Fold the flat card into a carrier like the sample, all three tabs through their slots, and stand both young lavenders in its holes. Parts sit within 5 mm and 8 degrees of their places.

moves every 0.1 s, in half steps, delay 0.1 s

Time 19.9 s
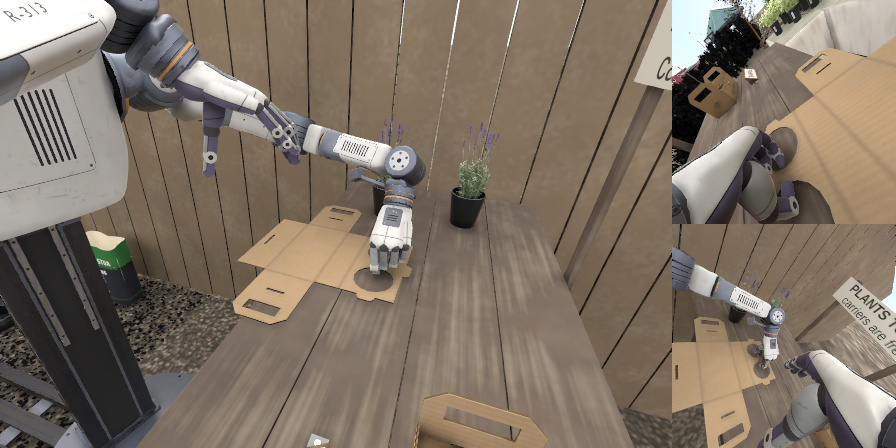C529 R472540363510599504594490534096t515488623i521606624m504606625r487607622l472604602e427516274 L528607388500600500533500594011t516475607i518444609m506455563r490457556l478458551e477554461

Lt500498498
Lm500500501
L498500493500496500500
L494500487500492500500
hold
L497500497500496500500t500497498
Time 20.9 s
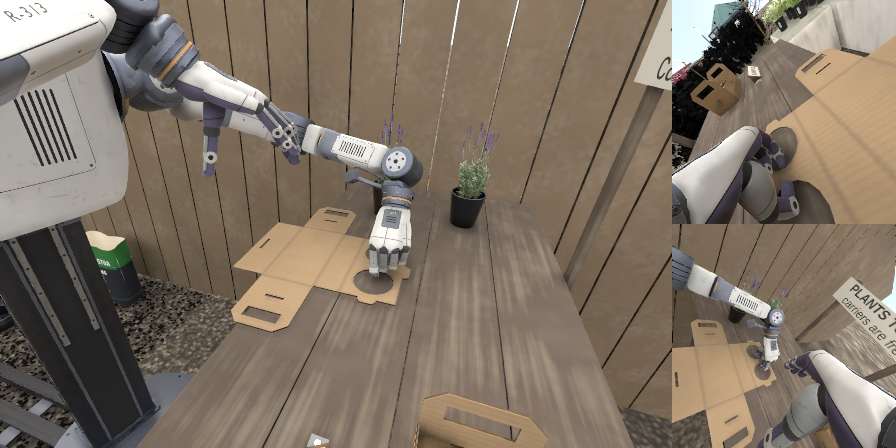C529 R472540363510599504594490534096t515488623i521606624m504606625r487607622l472604602e427516273 L527607387500600500529500596011t517476607i519444608m506455563r490457556l478458551e477554461

hold
R506520507500498500500e499488502
R517556516499496502500e499476502 Lm500500501e502496501
R525582523499496504500e503468508
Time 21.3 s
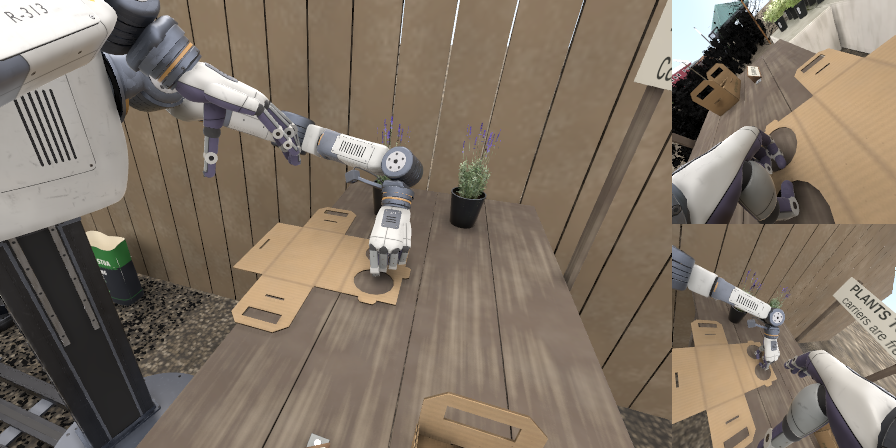C529 R473541363510599504593490534096t515488623i521606624m504606625r487607622l472604602e427515273 L527607387500600500529500596011t516476607i519444608m506455562r490457556l478458551e477554461

R529590524499496504500e510480519
R529594524499496502500
R529594524499496502500e518558526
R528592526499494502500e516572530
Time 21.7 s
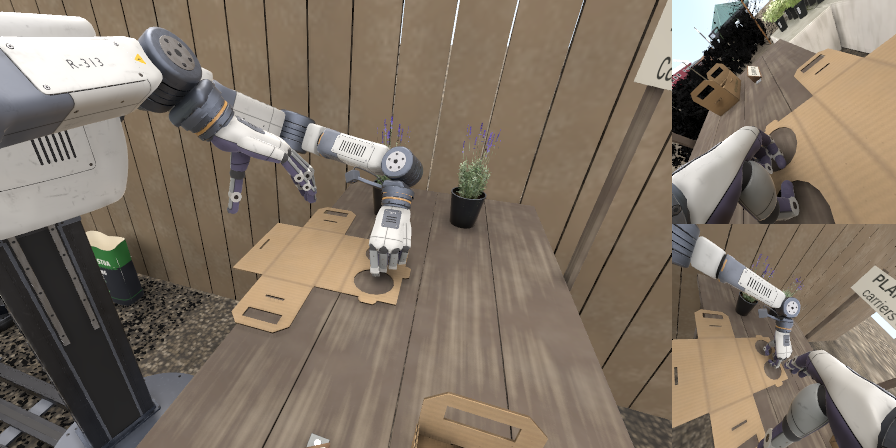C529 R478559368507600503593492537096t515488623i521606624m504606625r487607622l472604602e429513277 L527607387500600500529500596011t516476607i519444608m506455563r490457556l478458551e477553461

R528590526499494504500e511590532
R526592526499496504500e504606534
R526592526499496502500e499600536
R523592522499496502500e490600535
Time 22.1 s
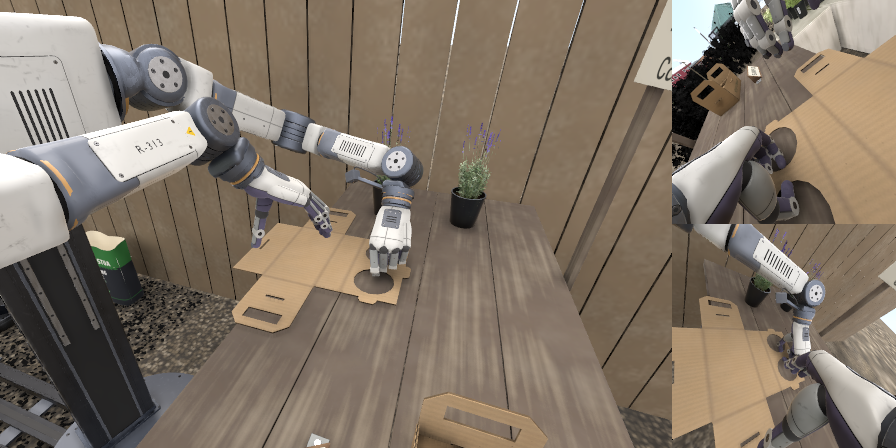C529 R484578373504600502591495541096t515488623i521606624m504606625r487607622l472604602e431531284 L527607387500600500529500596011t516476607i519444608m506455563r490457556l478458551e477553462

R516588513e482596529
R508576507e479580522
R504556501e479560515
R500542500e481548510 L500500500
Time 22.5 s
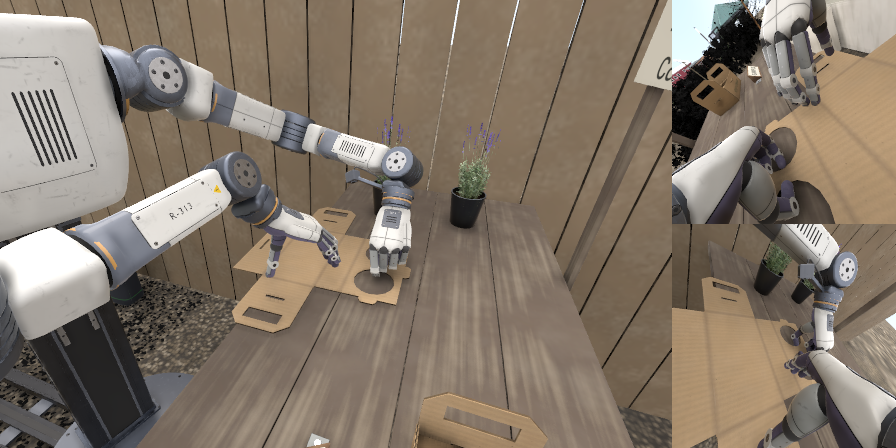C529 R488598377503600502591497542096t515488623i521606624m504606625r487607622l472604602e427553291 L527607387500600500529500596011t516476607i519444608m506455563r490457556l478458551e477553462

R500530500
R500524500
R500524500e490520504
R499526497e488524504 L500498500498500493500
